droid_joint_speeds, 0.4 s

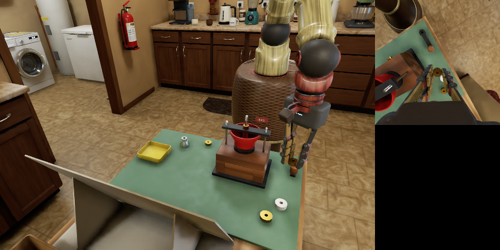R joints -12 29 24 77 0 50 -138, 678 134 965, -1 -1 -100, 50 86 -1, 24. Torso joints 254. Camera 1267 78 1399, -79 -35 -51, -38 93 -5

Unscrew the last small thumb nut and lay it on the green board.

[-0.02, 0.23, 0.10, -0.09, 0.01, -0.25, 0.10, 0.72, 0.000]
